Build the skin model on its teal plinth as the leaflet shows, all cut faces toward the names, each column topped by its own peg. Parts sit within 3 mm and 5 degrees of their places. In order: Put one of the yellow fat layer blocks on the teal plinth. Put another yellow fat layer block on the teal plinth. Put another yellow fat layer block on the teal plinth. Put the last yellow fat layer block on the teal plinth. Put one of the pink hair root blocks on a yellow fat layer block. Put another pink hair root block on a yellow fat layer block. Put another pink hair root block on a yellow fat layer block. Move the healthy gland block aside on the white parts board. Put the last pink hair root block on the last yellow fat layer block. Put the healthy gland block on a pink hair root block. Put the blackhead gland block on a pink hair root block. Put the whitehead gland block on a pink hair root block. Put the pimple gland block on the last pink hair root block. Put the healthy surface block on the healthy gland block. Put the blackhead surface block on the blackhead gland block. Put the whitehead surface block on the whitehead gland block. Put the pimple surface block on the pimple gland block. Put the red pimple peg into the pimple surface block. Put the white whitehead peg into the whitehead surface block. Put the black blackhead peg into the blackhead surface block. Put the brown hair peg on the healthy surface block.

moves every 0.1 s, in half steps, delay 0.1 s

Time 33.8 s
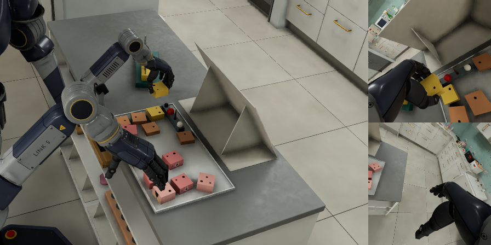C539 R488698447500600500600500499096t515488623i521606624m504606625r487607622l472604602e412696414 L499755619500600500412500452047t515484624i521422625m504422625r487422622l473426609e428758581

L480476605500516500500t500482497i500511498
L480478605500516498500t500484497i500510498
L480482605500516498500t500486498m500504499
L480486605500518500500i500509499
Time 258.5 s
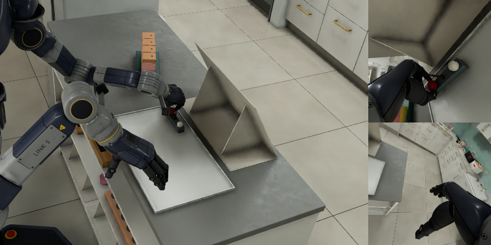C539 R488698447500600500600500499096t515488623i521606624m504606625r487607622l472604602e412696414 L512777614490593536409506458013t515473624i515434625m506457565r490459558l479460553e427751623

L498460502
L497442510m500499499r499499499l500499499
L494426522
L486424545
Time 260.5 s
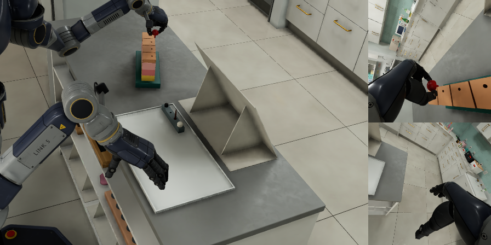C539 R488698447500600500600500499096t515488623i521606624m504606625r487607622l472604602e412696414 L491743700489593535410506456014t515473624i515434625m506455562r490457556l478458551e409735651

L480508568
L489512537
L495512514
hold
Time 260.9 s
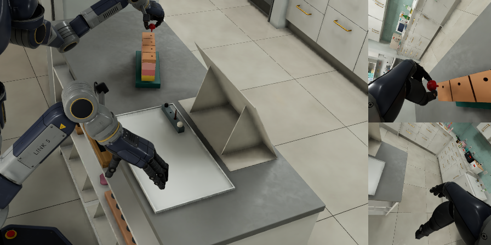C539 R488697448500600500600500499096t515488623i521606624m504606625r487607622l472604602e412696414 L488745712488593535411506455014t515473624i515434625m506455562r490457556l478458551e408732653

hold
hold
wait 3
L498498498
L498498496
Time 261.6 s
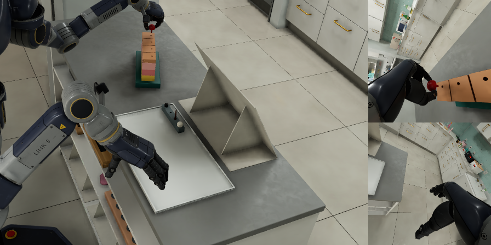C539 R488698447500600500600500499096t515488623i521606624m504606625r487607622l472604602e412696414 L488746712488593536411506455014t515473624i515434625m506455562r490457556l478458551e408733653

hold
hold
hold
L496504496
L495510493
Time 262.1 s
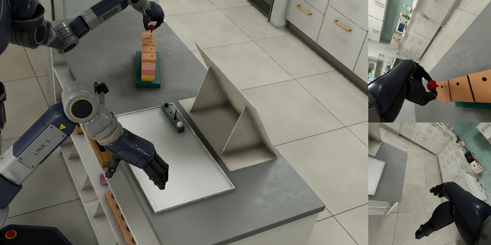C539 R488698447500600500600500499096t515488623i521606624m504606625r487607622l472604602e412696414 L488746712488593536411506455014t515473624i515434625m506455562r490457556l478458551e408733653

L496510498t500489498
L498508502
L498508504
L498510504
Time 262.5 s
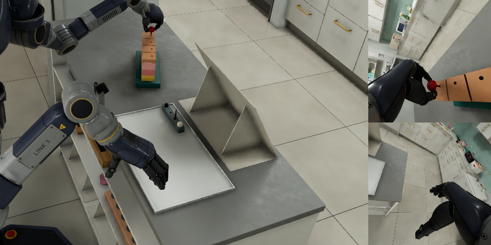C539 R488698447500600500600500499096t515488623i521606624m504606625r487607622l472604602e412696414 L488748711488593536411506455014t515473625i515434625m506455562r490457556l478458551e407734652

L498510502
L498510498
L498510498
L498510498
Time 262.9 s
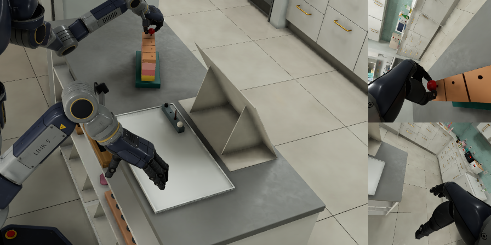C539 R488698447500600500600500499096t515488623i521606624m504606625r487607622l472604602e412696414 L488750712488593536411506455014t515473625i515434625m506455562r490457556l478458551e407735651

L496510500
L496508500
hold
hold
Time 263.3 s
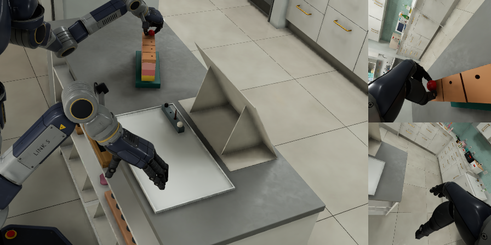C539 R488698447500600500600500499096t515488623i521606624m504606625r487607622l472604602e412696414 L488752712488593536411506455013t514472625i515434625m506455562r490457556l478458551e407736651

hold
L498504502t501495499i501505499
Lt501500500i500500501
L498502502t500502500i500499500
